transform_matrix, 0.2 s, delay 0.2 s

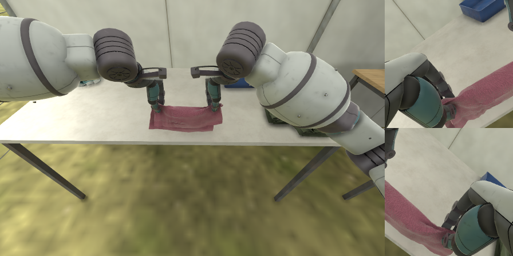R 685 -77 195, -3 -4 -100, 99 11 -3, 3, tips 21 48 152, 30 71 155, 5 71 154. L 687 127 185, -3 -4 -100, -100 9 3, 4, tips 23 -50 151, 29 -74 154, 5 -75 154. Base. Head 0 46. Camera 230 0 545, 70 0 -72, 0 -100 0
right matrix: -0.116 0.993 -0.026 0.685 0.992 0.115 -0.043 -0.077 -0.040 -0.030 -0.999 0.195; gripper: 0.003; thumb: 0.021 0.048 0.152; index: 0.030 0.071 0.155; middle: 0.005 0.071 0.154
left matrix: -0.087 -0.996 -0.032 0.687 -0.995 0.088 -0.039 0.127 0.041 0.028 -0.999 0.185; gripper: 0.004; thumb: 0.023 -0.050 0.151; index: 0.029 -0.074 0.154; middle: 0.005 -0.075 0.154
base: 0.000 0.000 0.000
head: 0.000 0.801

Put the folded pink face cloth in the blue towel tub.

right matrix: -0.118 0.992 -0.038 0.668 0.991 0.115 -0.065 -0.077 -0.060 -0.045 -0.997 0.151; gripper: 0.000; thumb: 0.024 0.069 0.144; index: 0.029 0.055 0.148; middle: 0.006 0.063 0.151
left matrix: -0.087 -0.995 -0.038 0.665 -0.994 0.089 -0.061 0.127 0.064 0.032 -0.997 0.139; gripper: 0.000; thumb: 0.024 -0.065 0.145; index: 0.029 -0.061 0.150; middle: 0.006 -0.067 0.151
head: 0.002 0.801
